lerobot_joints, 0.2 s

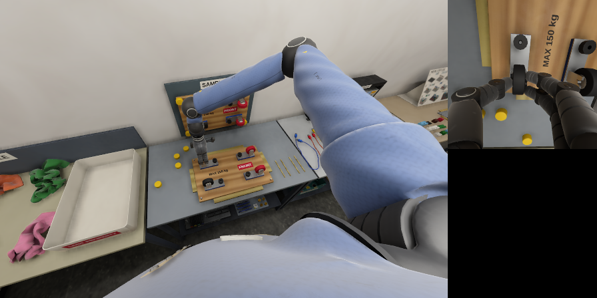R joints 91 19 -115 106 -66 -4 -8, 648 -4 106, -5 0 -100, -100 -6 5, 20, tips 0 -29 175, 15 14 178, -15 14 178. Torso joints 849. Camera 132 -20 857, 59 -13 -79, -22 -98 0
{"j1.pos": 90.6, "j2.pos": 19.0, "j3.pos": -115.0, "j4.pos": 105.5, "j5.pos": -66.4, "j6.pos": -3.5, "j7.pos": -8.3, "grip.pos": 13, "thumb_x.pos": 0.0, "thumb_y.pos": -28.6, "thumb_z.pos": 175.5, "index_x.pos": 15.2, "index_y.pos": 14.0, "index_z.pos": 178.2, "middle_x.pos": -15.2, "middle_y.pos": 13.8, "middle_z.pos": 177.8, "t1.pos": 848.9}

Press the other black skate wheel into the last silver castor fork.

{"j1.pos": 91.7, "j2.pos": 19.2, "j3.pos": -114.3, "j4.pos": 106.3, "j5.pos": -67.3, "j6.pos": -2.8, "j7.pos": -7.7, "grip.pos": 18, "thumb_x.pos": 0.0, "thumb_y.pos": -33.1, "thumb_z.pos": 176.0, "index_x.pos": 15.2, "index_y.pos": 21.5, "index_z.pos": 178.2, "middle_x.pos": -15.2, "middle_y.pos": 21.3, "middle_z.pos": 177.8, "t1.pos": 849.0}
